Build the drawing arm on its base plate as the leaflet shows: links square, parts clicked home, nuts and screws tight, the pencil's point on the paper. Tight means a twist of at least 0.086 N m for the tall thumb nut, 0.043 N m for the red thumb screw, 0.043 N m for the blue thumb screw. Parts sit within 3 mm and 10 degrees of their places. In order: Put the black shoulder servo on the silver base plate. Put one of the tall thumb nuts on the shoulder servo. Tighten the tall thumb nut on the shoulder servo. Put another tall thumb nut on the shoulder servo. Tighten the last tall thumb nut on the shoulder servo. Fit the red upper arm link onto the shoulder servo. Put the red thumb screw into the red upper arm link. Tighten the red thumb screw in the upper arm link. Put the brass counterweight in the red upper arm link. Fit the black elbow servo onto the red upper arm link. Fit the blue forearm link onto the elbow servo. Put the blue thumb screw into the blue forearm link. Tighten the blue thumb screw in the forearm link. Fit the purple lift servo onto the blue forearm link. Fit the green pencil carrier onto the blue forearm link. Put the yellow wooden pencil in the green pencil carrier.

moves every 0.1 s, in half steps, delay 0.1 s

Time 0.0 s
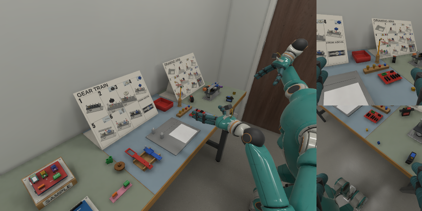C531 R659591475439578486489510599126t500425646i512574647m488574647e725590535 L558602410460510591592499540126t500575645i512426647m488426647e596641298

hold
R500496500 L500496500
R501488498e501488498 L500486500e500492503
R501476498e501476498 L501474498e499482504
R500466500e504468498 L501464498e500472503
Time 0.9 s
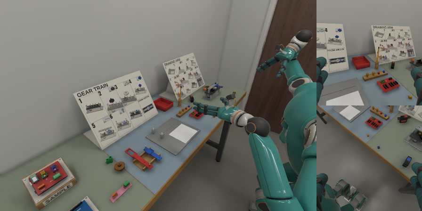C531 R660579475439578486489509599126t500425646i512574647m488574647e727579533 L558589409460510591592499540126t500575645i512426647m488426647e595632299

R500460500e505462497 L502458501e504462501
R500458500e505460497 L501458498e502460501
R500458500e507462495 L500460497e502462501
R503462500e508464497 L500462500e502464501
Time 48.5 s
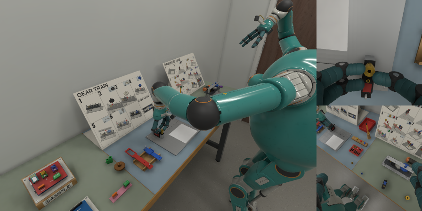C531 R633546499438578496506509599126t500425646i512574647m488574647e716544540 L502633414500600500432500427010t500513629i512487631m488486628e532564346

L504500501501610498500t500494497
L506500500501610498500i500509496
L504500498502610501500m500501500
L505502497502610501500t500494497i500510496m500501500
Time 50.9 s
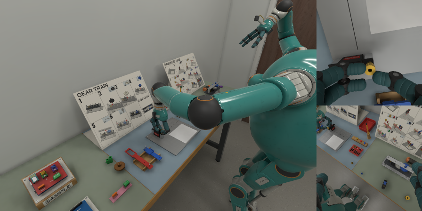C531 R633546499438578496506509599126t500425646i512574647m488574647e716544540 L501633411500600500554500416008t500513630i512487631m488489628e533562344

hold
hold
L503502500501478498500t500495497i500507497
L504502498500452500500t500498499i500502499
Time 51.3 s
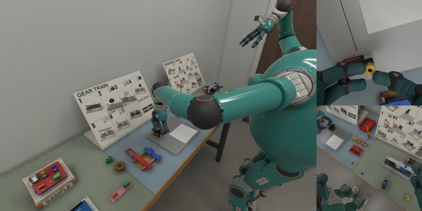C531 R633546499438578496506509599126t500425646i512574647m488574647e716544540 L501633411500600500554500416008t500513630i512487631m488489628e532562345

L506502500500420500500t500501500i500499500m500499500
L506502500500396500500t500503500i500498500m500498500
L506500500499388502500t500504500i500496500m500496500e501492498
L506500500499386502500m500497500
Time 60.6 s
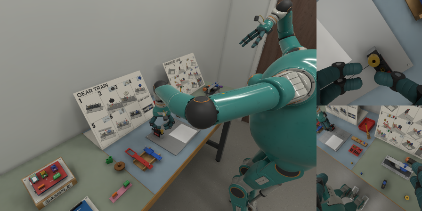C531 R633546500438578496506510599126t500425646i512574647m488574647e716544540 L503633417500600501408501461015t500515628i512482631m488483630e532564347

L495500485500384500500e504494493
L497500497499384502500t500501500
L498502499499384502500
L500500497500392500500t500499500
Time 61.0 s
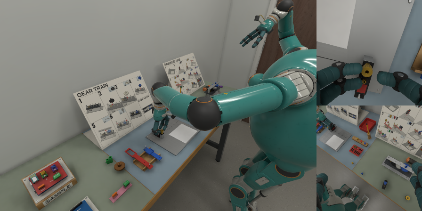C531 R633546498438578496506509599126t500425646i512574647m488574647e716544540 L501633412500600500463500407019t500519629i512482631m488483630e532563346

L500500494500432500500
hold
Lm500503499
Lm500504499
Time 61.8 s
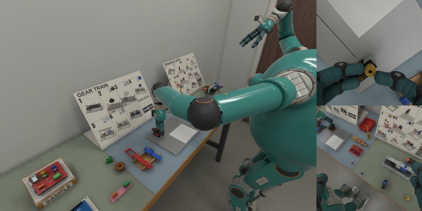C531 R633546499438578496506509599126t500425646i512574647m488574647e716544540 L501633412500600501513501401015t500515629i512486630m488479631e532563345

L498500499500504500500t500499500i500505500m500501499
Lt500500499i500502499m500503499
L500502500500510500500t500498497i500504497m500505498
L502502501500548500500t500495496i500505496m500507497
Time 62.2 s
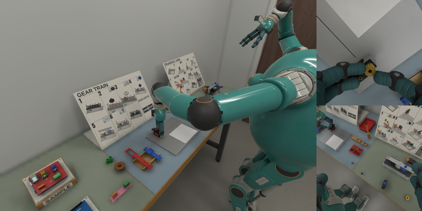C531 R633546499438578496506509599126t500425646i512574647m488574647e716544540 L501633412500600501511501401014t500514629i512488631m488480631e533563345

L500500503500588500500
L502500504500608500500i500507497m500505499
L503500505501612498500t500495498m500503499
L505500504501610498500
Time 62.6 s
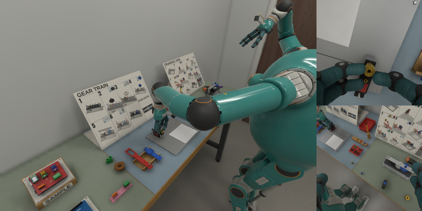C531 R633546499438578496506509599126t500425646i512574647m488574647e716544540 L502633413500600500448500415010t500513628i512487631m488486629e532564346

L504500501500610500500t500495498i500509496m500502500
L504500501500610500500m500502500
L506502500501610498500t500495497i500510495
L506502500501610498500
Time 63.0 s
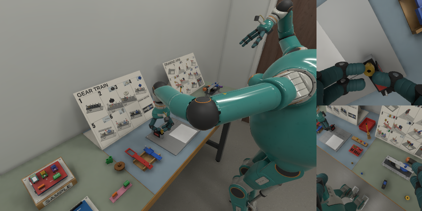C531 R633546499438578496506509599126t500425646i512574647m488574647e716544540 L503633414501600500400500492008t500513629i512486631m488488628e532564347

L505502497503610500500e500490497
L506500500503610500500t500495498
L507500501500610500500
L506500500501612498500
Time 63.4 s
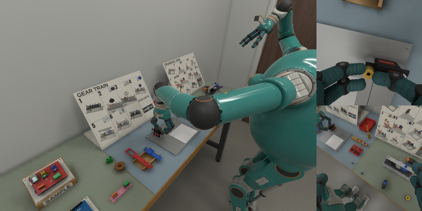C531 R633546499438578496506509599126t500425646i512574647m488574647e716544540 L503633413500600499420500560008t500513629i512487631m488488628e532563346

L507500498501612498500
L505502497501610498500i500510495
L504502495501610498500
L502502494501610498500
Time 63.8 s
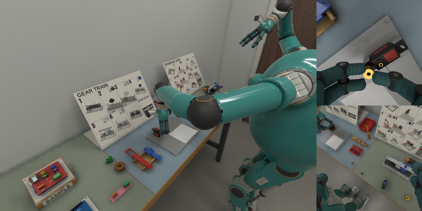C531 R633546499438578496506509599126t500425646i512574647m488574647e716544540 L504633413500600499491500600008t500513629i512488631m488488628e532562345

L502502494501610498500
L501502493501610498500
L499502492501610498500
L498502493500610500500
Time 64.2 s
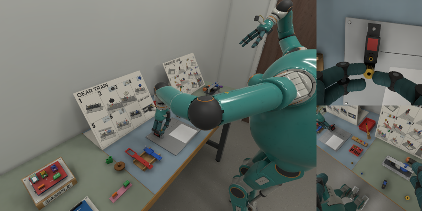C531 R633546499438578496506510599126t500425646i512574647m488574647e716544540 L504633412500600500568500574008t500513629i512488631m488488628e533562344

L495502493500610500500e501492498
L495502493501610498500
L494502495501610498500
L493502496501608498500
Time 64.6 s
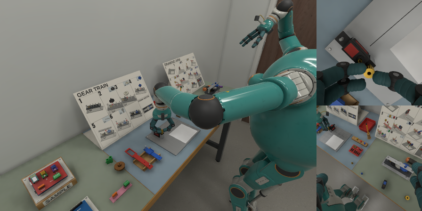C531 R633546499438578496506509599126t500425646i512574647m488574647e716544540 L503633411500600500600500499009t500514630i512487632m488488628e533561344

L493504502501610498500
L496502507501612498500
L499504507500604500500t500493497m500501500
L500504506500564500500
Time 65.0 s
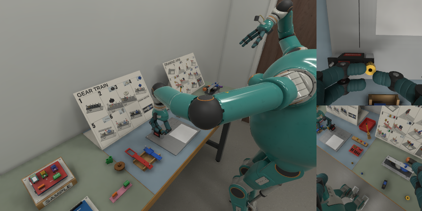C531 R633546499438578496506509599126t500425646i512574647m488574647e716544540 L501633411500600500567500426008t500513630i512488631m488488628e533562344

L503502503501524498500
L503504503501504498500
hold
L503504503500496500500t500495497i500508496
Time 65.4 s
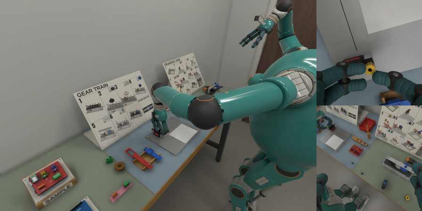C531 R633546499438578496506509599126t500425646i512574647m488574647e716544540 L501633411500600500552500415008t500513630i512487631m488489628e533562345

L504502501500478500500t500498499i500503499
L506502500500454500500t500501500i500499500m500499500
L506502500500424500500t500502500i500498500m500497500
L506502500500400500500t500504500i500496500m500496500
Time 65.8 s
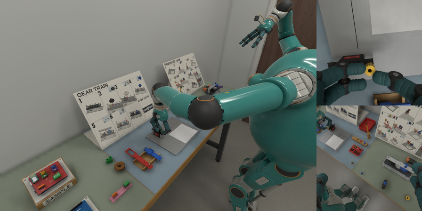C531 R633546499438578496506509599126t500425646i512574647m488574647e716544540 L502633411500600500577500436009t500514630i512487631m488489628e533562344

L504502498499388502500t500504500e500494497
L504502498499386502500i500495501m500499500
L504500498500388500500i500494502
L503500497498388499500i500493503
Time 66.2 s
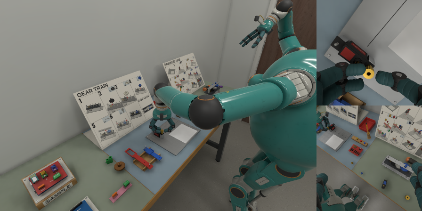C531 R633546499438578496506509599126t500425646i512574647m488574647e716544540 L503633411499600501599501516016t500518630i512484630m488486628e533561343

L504502501498388499500t500501500m500500501
L505500504499388502500i500500499m500498502
L503500505499386502500i500502499
L503500505500386500500m500498501
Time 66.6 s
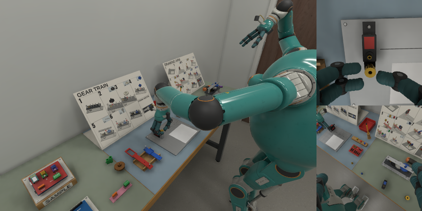C531 R633546499438578496506509599126t500425646i512574647m488574647e716544540 L504633411499600500562500578018t500518630i512481631m488485630e533562344

L500500506500388500500
L500500506499388502500e496498510
L500500506497388500500
L499500507500388500500
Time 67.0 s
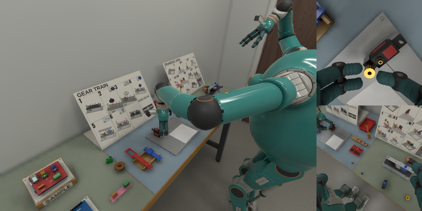C531 R633546499438578496506509599126t500425646i512574647m488574647e716544540 L504633413499600500482500598018t500519630i512483631m488484630e533562345

L498502506500388500500
L495500503499388502500
L495500503499388502500
L491502498497394500500
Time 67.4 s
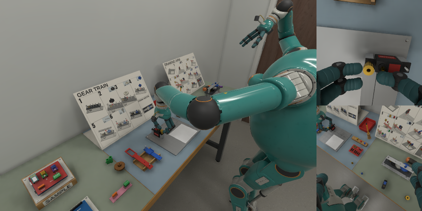C531 R633546499438578496506510599126t500425646i512574647m488574647e716544540 L504633415500600500410500543018t500518630i512483631m488484630e532563346

L489502491497432500500t500500499
hold
Lt500501500
hold
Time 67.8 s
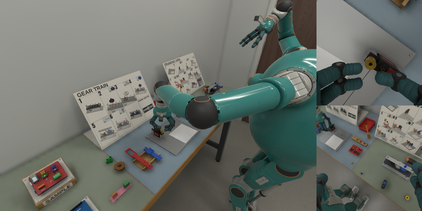C531 R633546499438578496506510599126t500425646i512574647m488574647e716544540 L504633417501600501401500516016t500517629i512483631m488484630e532564347

Lt500497501i500505500m500504501
Lt500496501
L493502478497498500500t500496500i500505499m500505500
Lt500496500i500506500m500505500
L496504478497500500500t500496499i500501499m500505499
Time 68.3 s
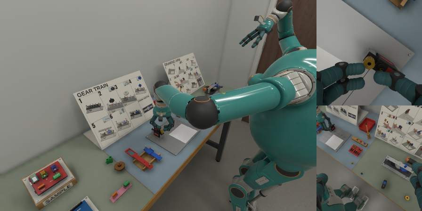C531 R633546499438578496506510599126t500425646i512574647m488574647e716544540 L504633417500600501401500516011t500515630i512486631m488487631e532564347

Lt500495499m500505500
L496504478497508500500t500494499i500500499m500505500
L498504477497542500500m500505500
L501504477497580500500t500494499m500503500
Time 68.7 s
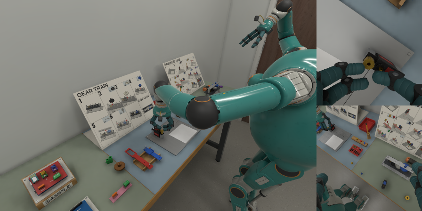C531 R633546499438578496506510599126t500425646i512574647m488574647e716544540 L503633417500600501402500519006t500512631i512485631m488493631e532564347

L502504486500600500500t500495499
L503504487498606499500t500497497i500503498m500501499e502490494
L502506489498606499500t500495495i500506497m500503498
L504506490500606500500t500492493i500508496m500505497
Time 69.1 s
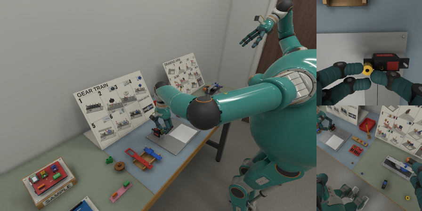C531 R633546499438578496506510599126t500425646i512574647m488574647e716544540 L504633414500600500443500582004t500511631i512484631m488496630e532562346

L504504490501606498500i500507497
L502502489501606498500t500492495
L499502489500604500500m500501499
L496502489500604500500
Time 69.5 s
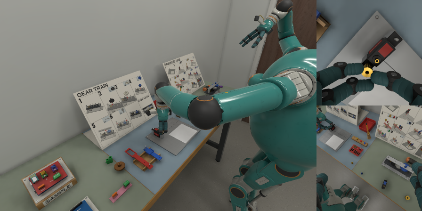C531 R633546499438578496506510599126t500425646i512574647m488574647e716544540 L504633413500600500509500600001t500511630i512485631m488500628e533562345

L496502489500606500500
L494502489500606500500
L492502491500598500500
L491502492500592500500
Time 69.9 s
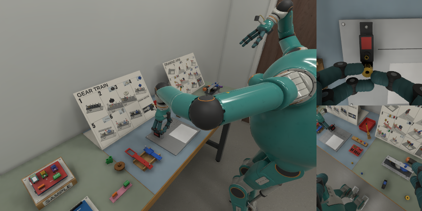C531 R633546499438578496506509599126t500425646i512574647m488574647e716544540 L504633412500600501582500557001t500511630i512485631m488500628e533562344

L490502494500588500500
L488502495500588500500
L489502498500588500500e497494503
L489502498500588500500
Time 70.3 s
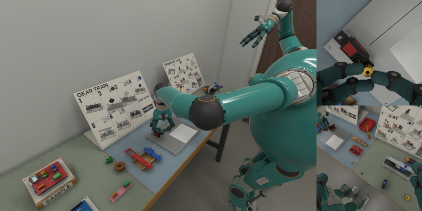C531 R633546499438578496506509599126t500425646i512574647m488574647e716544540 L504633411500600500600500503002t500511630i512485631m488500628e533562344

L490502502502588501500
R499500502 L500502500500484500500
R499502502 L503502500498448499500i500505498
hold
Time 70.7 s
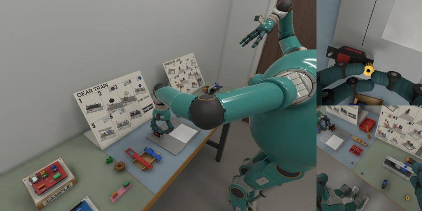C531 R633546499438578496506509599126t500425646i512574647m488574647e715544540 L503633410500600500597500477001t500511630i512485630m488500628e533561343

hold
hold
L496502505500480500500t500494496i500504499
L495502506499454502500t500498499i500502500
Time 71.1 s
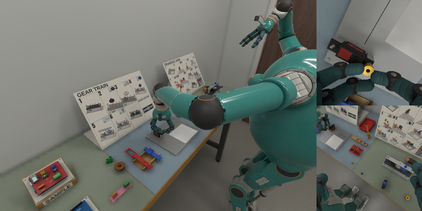C531 R633546499438578496506509599126t500425646i512574647m488574647e715544540 L503633410500600500598500480001t500511630i512485630m488500628e533561343

L496502505499430502500t500501500i500499500m500499500
L498502506499412502500t500502500i500497500m500497500
L500502506500402500500t500503499i500495500m500496500
L500502506500400500500t500503499i500495500m500495500
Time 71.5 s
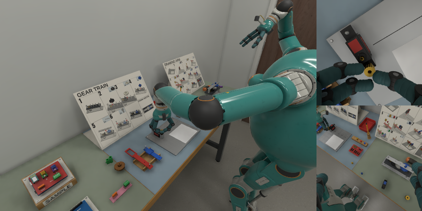C531 R633546499438578496506509599126t500425646i512574647m488574647e715544540 L503633411500600499593500536006t500514631i512484630m488498628e533562344

L502500504499400502500t500505499i500495500m500487502
L502500504499402502500t500505499i500499500m500488502
L502500504500402500500t500503499i500502500m500490502e499496504
L502502504500400500500t500500499i500503500
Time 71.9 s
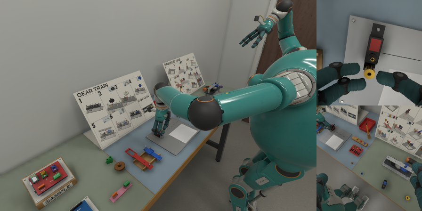C531 R633546499438578496506509599126t500425646i512574647m488574647e715544540 L504633412500600500544500590019t500519629i512480630m488487629e533562344

L502500504499400502500t500499500m500497501
L502502504498408499500
L500500503500444500500t500499501i500501500
L500500500500480500500
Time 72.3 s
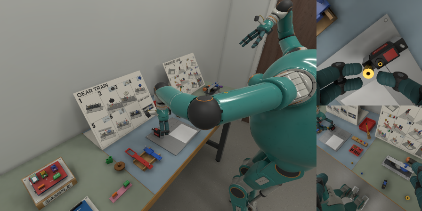C531 R633546499438578496506509599126t500425646i512574647m488574647e716544540 L504633413500600500474500597019t500519629i512483630m488483630e532562345

L500500500
hold
Lt500496500i500504500m500504500
L500504500t500495500i500505500m500505500
L500506500500502500500
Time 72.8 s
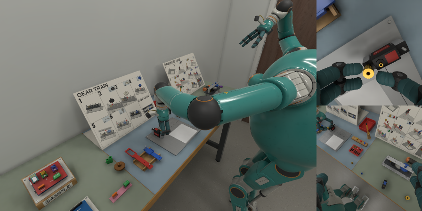C531 R633546499438578496506509599126t500425646i512574647m488574647e716544540 L504633413500600500473500596017t500517630i512484630m488484630e532562345

Lt500496500i500499500m500505500
L500502500500502500500t500501500i500499500m500505500
Lm500505500
Lm500505500
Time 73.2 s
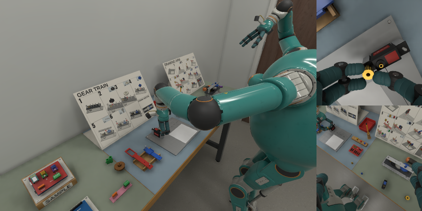C531 R633546499438578496506509599126t500425646i512574647m488574647e716544540 L504634413500600500474500597009t500513630i512485631m488490630e532563345

L500500500500502500500m500505500
L500500500t500495497i500504498m500502498
Lt500490494i500508496m500505496
L500500500500504500500t500486492i500511494m500507494
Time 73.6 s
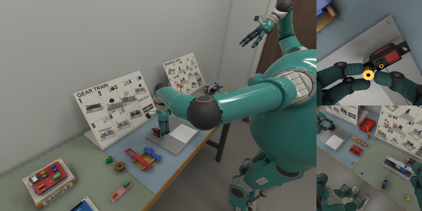C531 R633546499438578496506509599126t500425646i512574647m488574647e716544540 L504634413500600500475500597007t500514629i512485630m488495630e532563345

L501500498500520500500t500490495i500509496m500505497
L500498497500536500500t500491495i500510496m500503499
L501498496500544500500t500491494i500511495m500502499
L501500496500546500500t500489494i500512495m500503499
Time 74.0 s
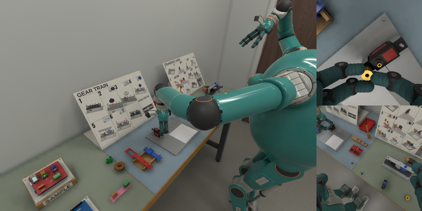C531 R633546499438578496506509599126t500425646i512574647m488574647e716544540 L504634413500600500493500600000t500510628i512486630m488500626e532563345

L500500494500546500500
L500500494500542500500m500503499
L500500494500526500500i500512494
L500500494500510500500
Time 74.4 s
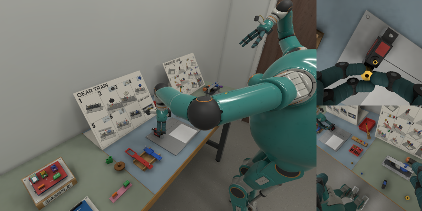C531 R633546499438578496506509599126t500425646i512574647m488574647e716544540 L504634413500600500522500597000t500510629i512487630m488500627e532563345

hold
hold
L498500493500536500500
L498500490500572500500
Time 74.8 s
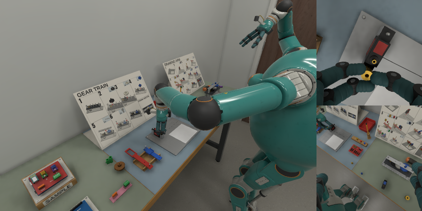C531 R633546499438578496506510599126t500425646i512574647m488574647e716544540 L504634413500600500527500596000t500510629i512487630m488501627e532563345

L498500490500586500500
L495500490500588500500
L494500489501588498500
L492500491501580498500
